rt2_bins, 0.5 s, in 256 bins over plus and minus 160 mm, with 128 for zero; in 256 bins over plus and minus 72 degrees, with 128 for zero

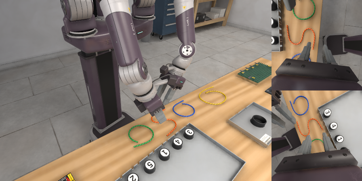R 492 -173 102, 13 41 -90, 94 -35 -2, 40. L 417 -53 66, -10 -42 -90, -97 24 0, 40. Camera 745 -523 525, -58 55 -60, 69 72 0

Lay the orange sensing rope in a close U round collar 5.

0 128 128 128 128 128 128 147 129 126 122 128 128 128 189
